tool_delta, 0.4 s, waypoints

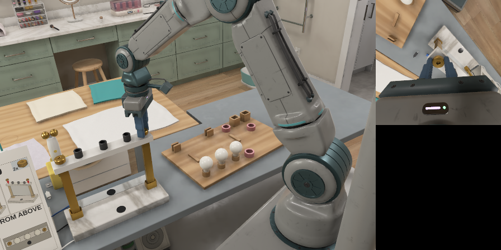R -159 517 845, 0 100 0, -20 0 -98, 27. Camera 759, -3 51 86, 100 5 0

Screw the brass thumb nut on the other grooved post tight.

R501499501500500427515
